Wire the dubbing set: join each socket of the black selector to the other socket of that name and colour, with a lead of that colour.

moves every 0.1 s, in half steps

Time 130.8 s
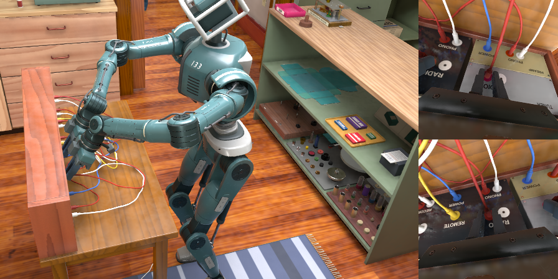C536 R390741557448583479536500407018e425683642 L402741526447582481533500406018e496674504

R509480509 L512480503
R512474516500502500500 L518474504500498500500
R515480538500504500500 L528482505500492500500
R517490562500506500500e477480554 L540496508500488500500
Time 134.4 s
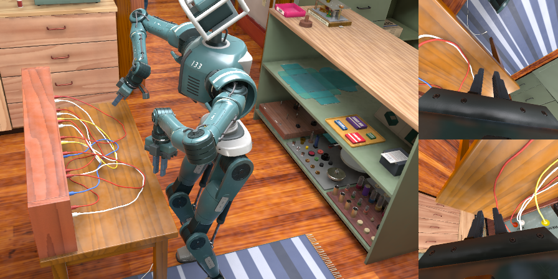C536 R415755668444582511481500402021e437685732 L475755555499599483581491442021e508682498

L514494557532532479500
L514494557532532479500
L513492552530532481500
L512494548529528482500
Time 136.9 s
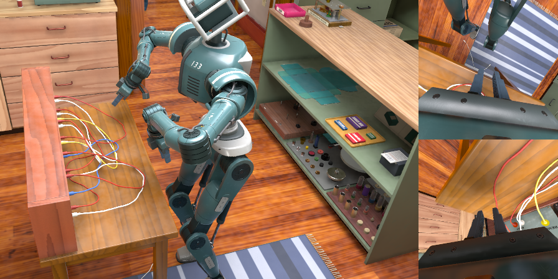C536 R415755668444582511481501402021e447707736 L480753572520597514555500417021e504683500

Re522538499
Re522540496
Re522542496
Re525544494
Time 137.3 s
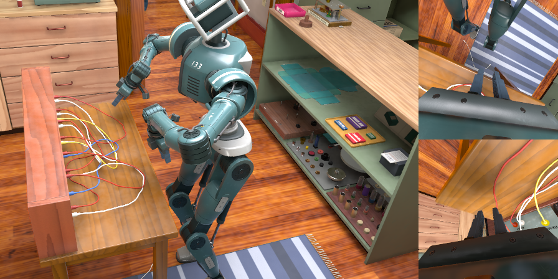C536 R415755668444582511481501402021e451715736 L480753572520597514555500417021e504684500

Re529546492
Re531550488
R499500498e531552485
Re536556481
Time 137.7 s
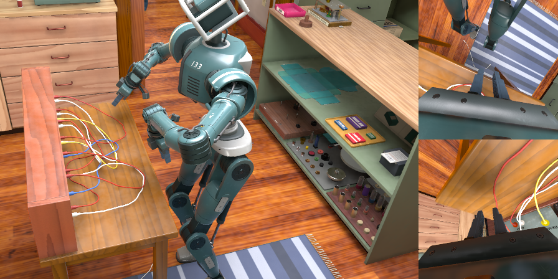C536 R415755668444582511481500402021e458725734 L480753572520597514555500417021e504684500

R500500500501500502500e541558478
R499500508501502502515e537542486
R498502521499506498500e526510506
R494504544498510497500
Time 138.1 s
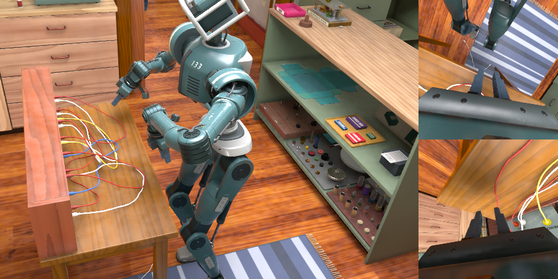C536 R414755669444582512479500402032e465733732 L480753572520597514555500417021e504683500

R493508572497516492500
R495512595496522488500
R498514610495528486500
R507516609495532489500e568448550
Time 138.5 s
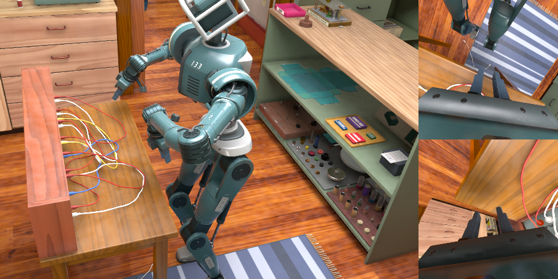C536 R414757688453587517465500406036e473720745 L480753572520597514555500417021e504683500

R520520599495534489500e582486527
R537524589495536489500e590512509
R550526580496538491500e595520498
R558528574495540494500e597526487
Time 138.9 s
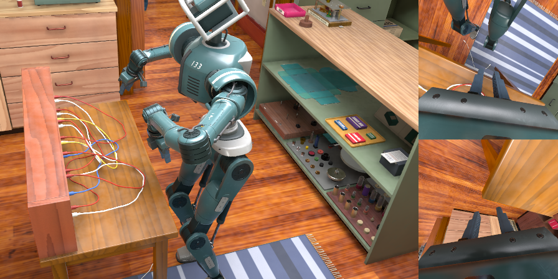C536 R420762706465591523443499418036e492720748 L480753572520597514555500417021e504683500

R559528571495540494500e595530478
R560532565494538492500
R558540557494538492500
R556552546495538494500
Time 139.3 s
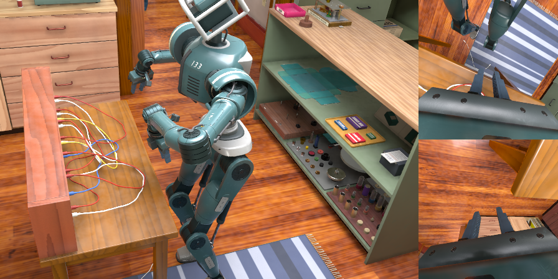C536 R433769720477593527422499437036e510725743 L480753572520597514555500417021e504683500

R552564531495538496500
R550574518496538498500
R550582508496538498500e542524462
R547586503494538499500e536526461
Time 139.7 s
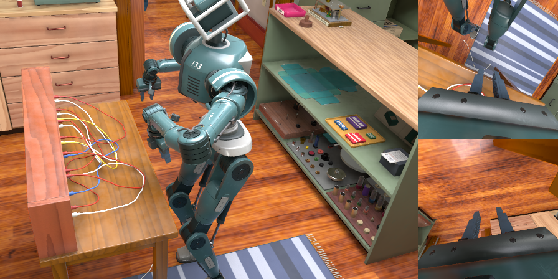C536 R443784725487595529408499461036e521729735 L480753572520597514555500417021e504683500

R548588502494538499500e536528457
R548586502494538499500e532530452
R548586502494538499500e529526452
R547588500494538499500e524526451
